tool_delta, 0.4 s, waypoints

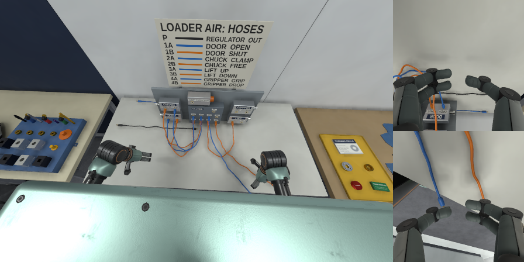R 328 719 110, 14 97 -21, 83 0 56, 22, tips 0 -20 130, 12 19 131, -12 19 131. L -283 661 228, 4 97 26, -99 1 11, 22, tips 0 20 129, 12 -19 130, -12 -19 130. Base. Camera 787, 0 86 50, 100 0 0

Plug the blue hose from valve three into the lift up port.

R500501500500500500501t500500501i500501500m500500500 L500499500500500500501t500500500i500500500m500499500 B507570500
